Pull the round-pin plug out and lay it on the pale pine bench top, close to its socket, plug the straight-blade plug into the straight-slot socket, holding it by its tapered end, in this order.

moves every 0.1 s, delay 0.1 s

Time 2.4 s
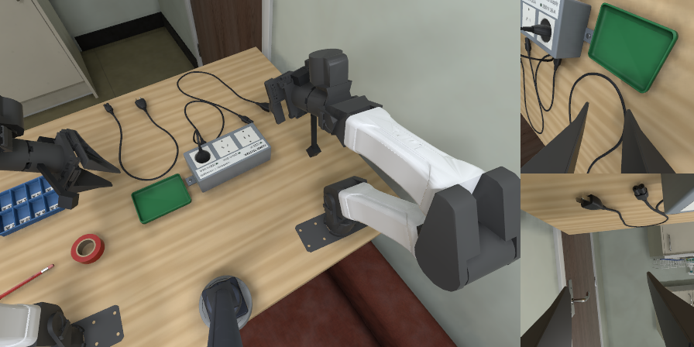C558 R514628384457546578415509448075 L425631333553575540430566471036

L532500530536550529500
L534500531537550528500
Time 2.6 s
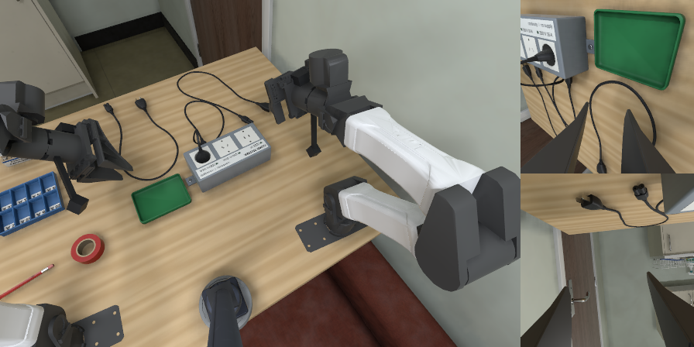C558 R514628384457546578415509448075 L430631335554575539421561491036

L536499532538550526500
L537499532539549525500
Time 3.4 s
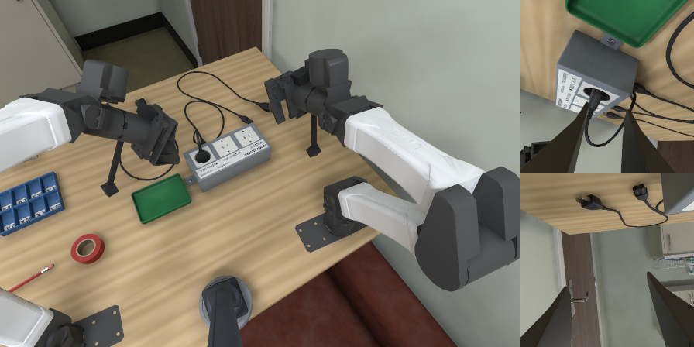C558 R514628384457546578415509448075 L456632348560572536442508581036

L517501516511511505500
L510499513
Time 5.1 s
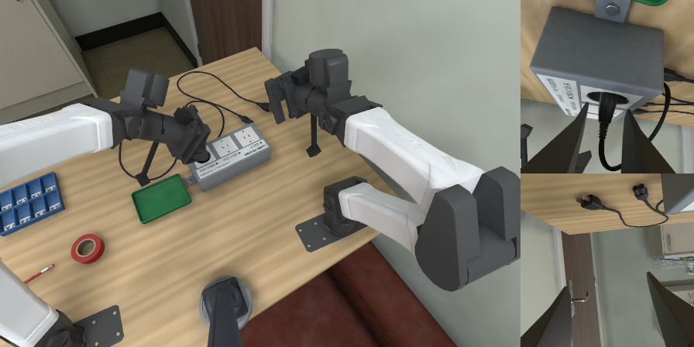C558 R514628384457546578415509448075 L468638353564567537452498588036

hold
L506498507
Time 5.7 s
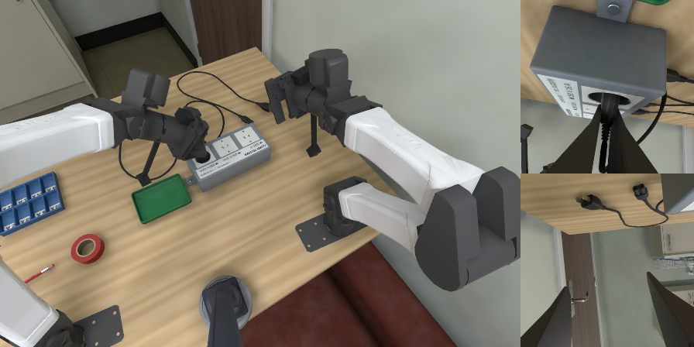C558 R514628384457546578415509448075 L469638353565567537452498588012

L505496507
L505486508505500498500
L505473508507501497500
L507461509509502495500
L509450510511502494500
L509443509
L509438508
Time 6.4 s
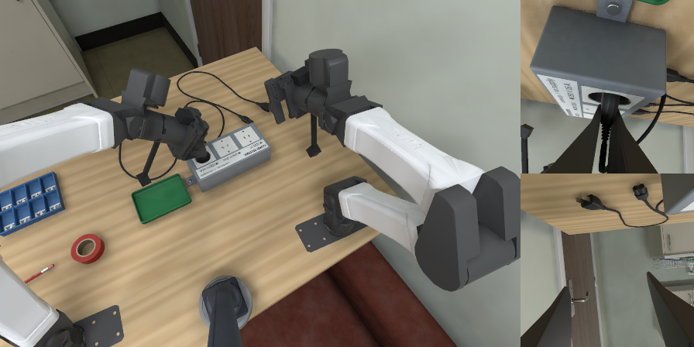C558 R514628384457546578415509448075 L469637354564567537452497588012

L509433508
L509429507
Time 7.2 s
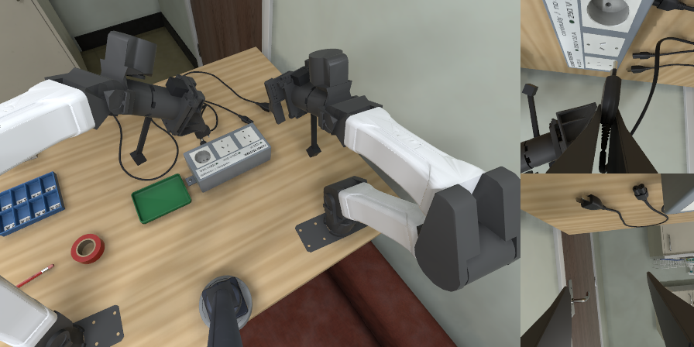C558 R514628384457546578415509448075 L471618357568559543453491588012

hold
hold
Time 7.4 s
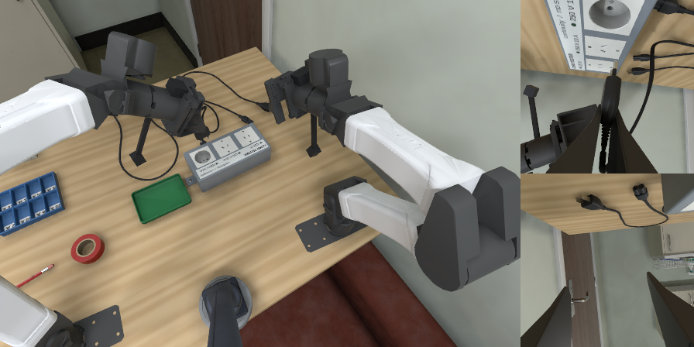C558 R514628384457546578415509448075 L471618357568560543453491588012

hold
hold
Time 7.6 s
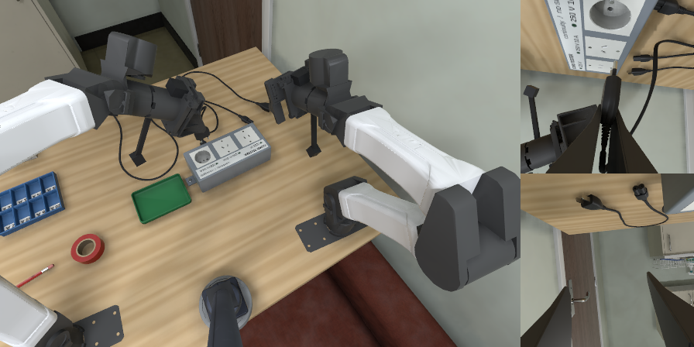C558 R514628384457546578415509448075 L471618357568560543453491588012

hold
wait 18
L503490500500495494500
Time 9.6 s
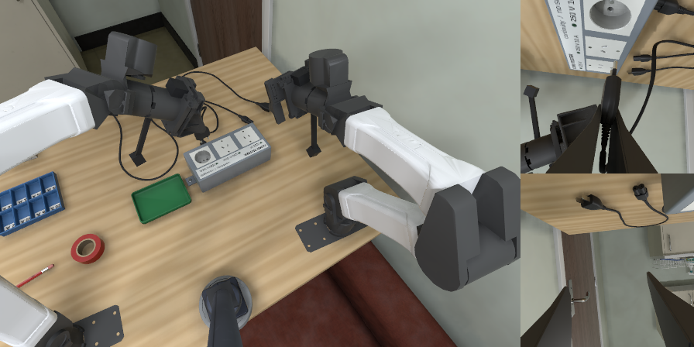C558 R514628384457546578415509448075 L471618357568560543453491588012

L503486499499490490500
L503485495495482483500
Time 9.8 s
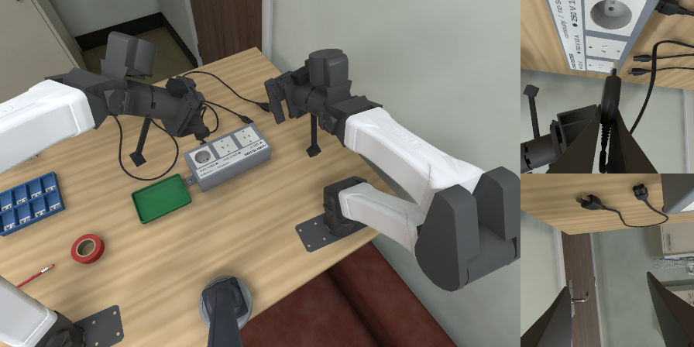C558 R514628384457546578415509448075 L471618357568560543452492587012

L502486489491476477500
L502487482487470471500
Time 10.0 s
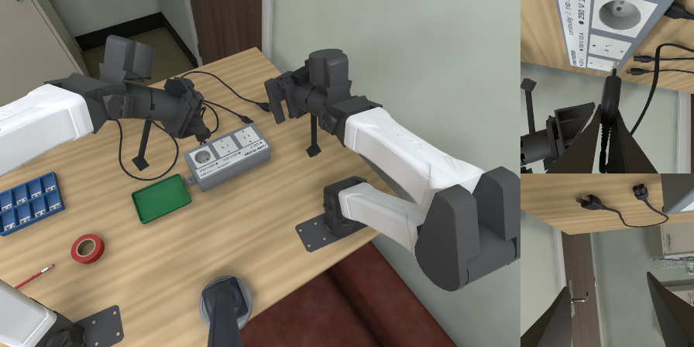C558 R514628384457546578415509448075 L471618355568557546443500582012

L503489478483467467500
L502492475481464465500
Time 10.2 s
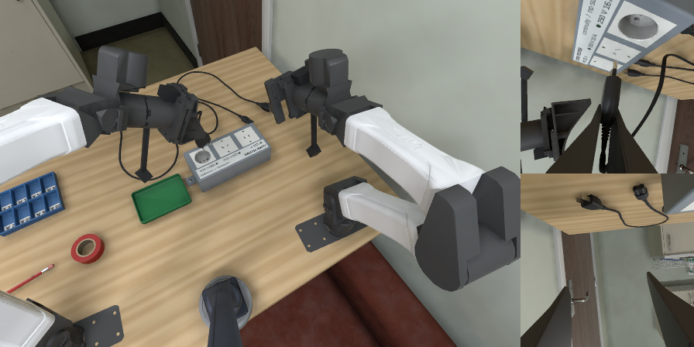C558 R514628384457546578415509448075 L470619350568553551434514573012

L501493474479462463500
L501495473479461463500
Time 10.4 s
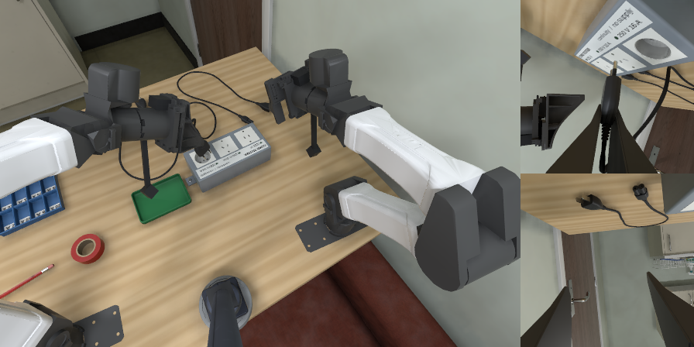C558 R514628384457546578415509448075 L470620346566550556426531559012

L500496473479461463500
L499496474479461462500
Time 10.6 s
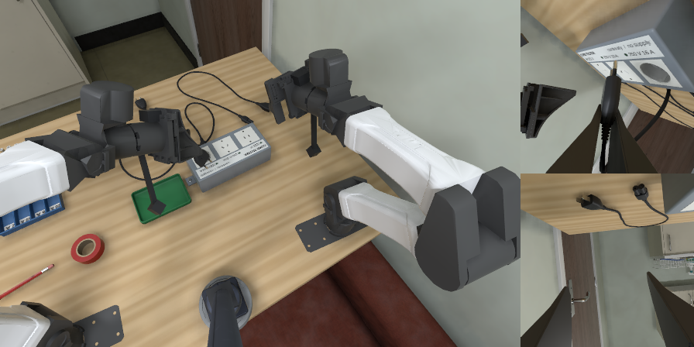C558 R514628384457546578415509448075 L469622340563548562423547542012

L498497476479460462500
L498497479480460461500
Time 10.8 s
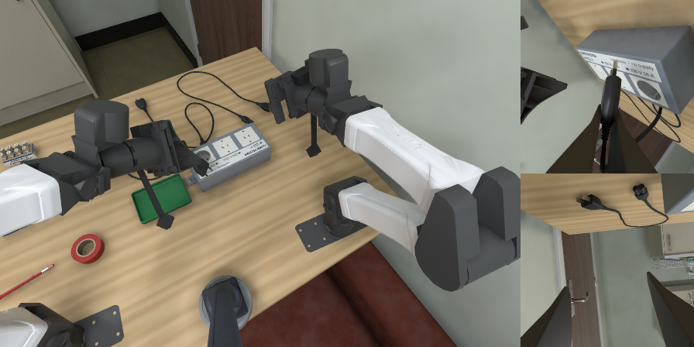C558 R514628384457546578415509448075 L468624335559546567425562523012

L499500484481459460500
L499508491483459459500
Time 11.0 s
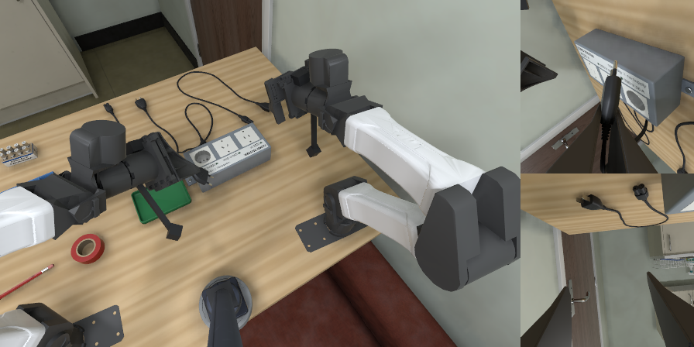C558 R514628384457546578415509448075 L468625331554545571433574504012

L500518498483459459500
L502528504484461461500
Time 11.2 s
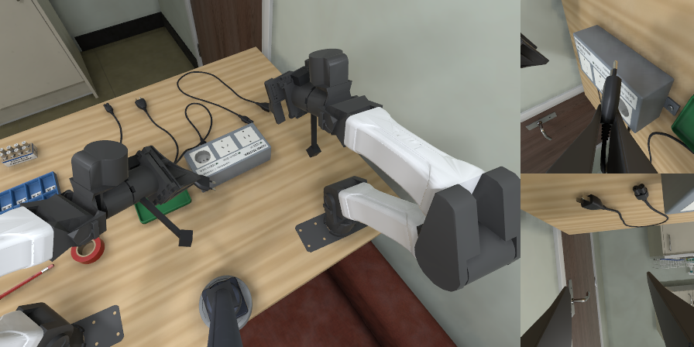C558 R514628384457546578415509448075 L468630328548545576446583485012

L505532509485463464500
L509534510487468470500
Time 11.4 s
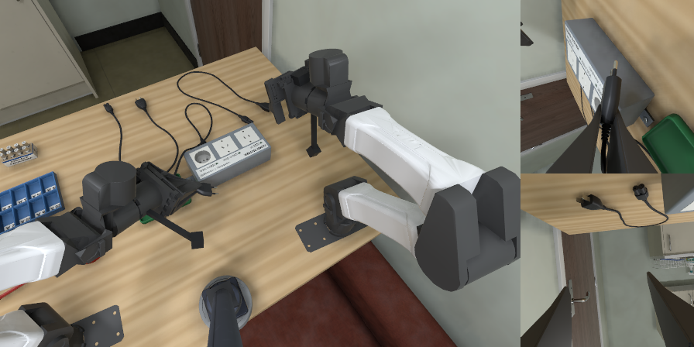C558 R514628384457546578415509448075 L469637327542546578461587469012

L510530509490474476500
L512517509495482482500
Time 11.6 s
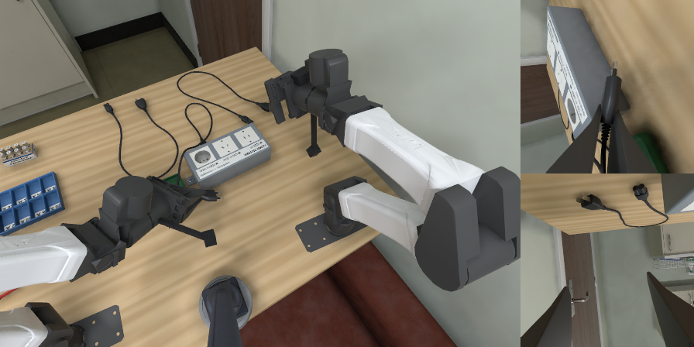C558 R514628384457546578415509448075 L471645327536550579473586457012

L512507510499489487500
L510500508501494491500
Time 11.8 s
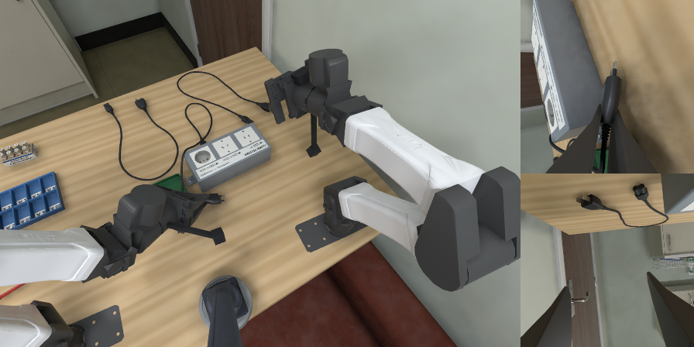C558 R514628384457546578415509448075 L472648327534551579479586454012

L507498506502497495500
hold
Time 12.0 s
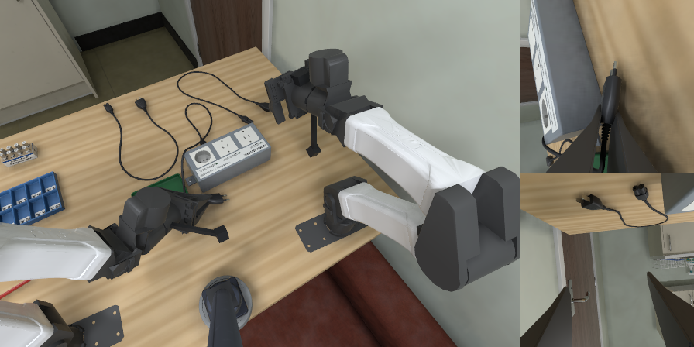C558 R514628384457546578415509448075 L472649328533550580483586453012

L505495504502499497500
hold
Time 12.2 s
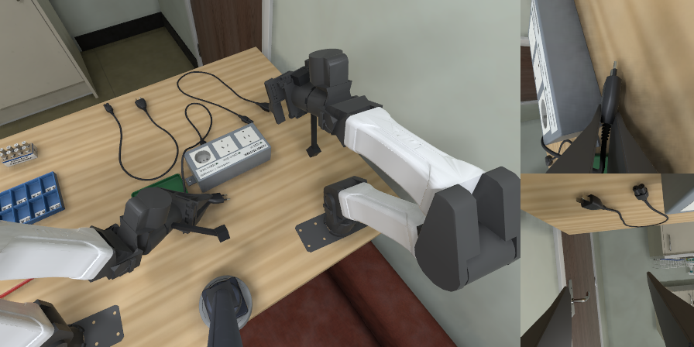C558 R514628384457546578415509448075 L473649328533550580484587453012

hold
R501504501496499495460 L504497503501499498518
R501509502491498489460 L503497502
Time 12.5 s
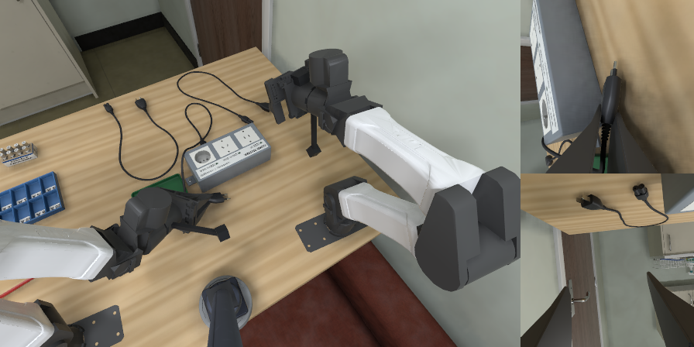C558 R514628384457546578415509448074 L473649328533550580484587453014

R500517504484495481467 L501498499500499499500
R499521508477493475500 L497500495499499500500
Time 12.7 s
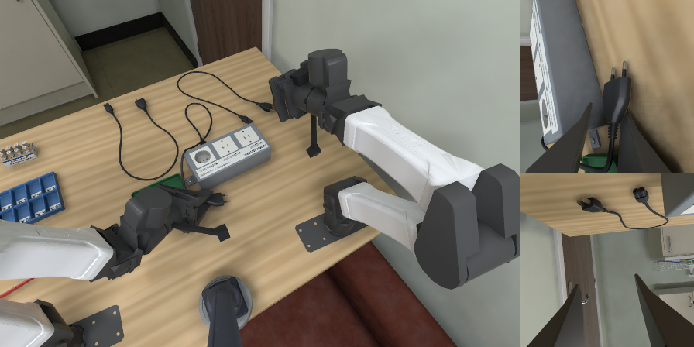C558 R514630384459551575415509447033 L473649328533550580484587453030

R497523511471489468500 L494504488497499502500
R498527512464486463500 L490507480495499505500
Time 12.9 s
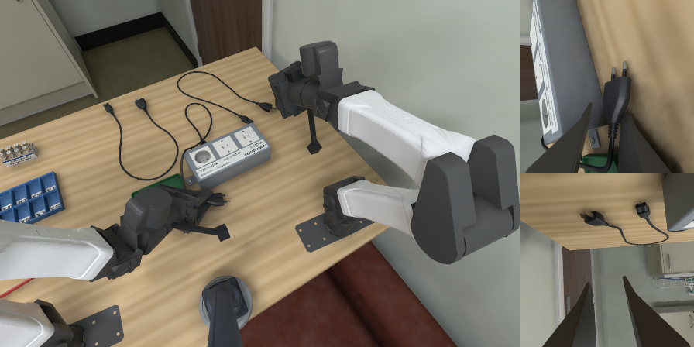C558 R513632385461559571418511445031 L473649328533550580485587453030

R498528512459482460500 L488503473491500506500
R500528510456480459500 L486497471487500507500
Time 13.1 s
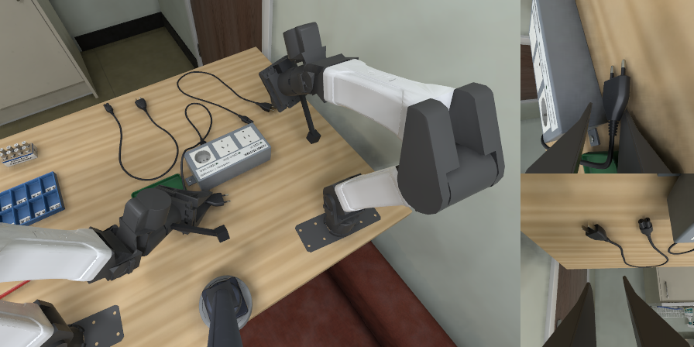C558 R511634390467574559422514439031 L472648327533551580484586452030

R501526509455478460500 L483488472483500505500
R500524508455477462500 L478481474479500502500
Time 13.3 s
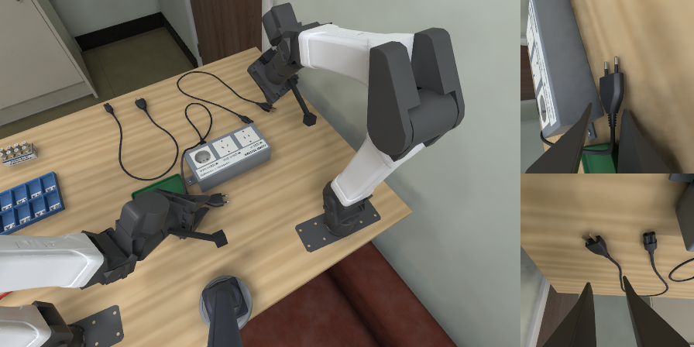C558 R508638397479590538432514428031 L471646323533554577482584449030

R499521508460479467500 L472474480478499496500
R498517508466482472500 L463471484479497490500
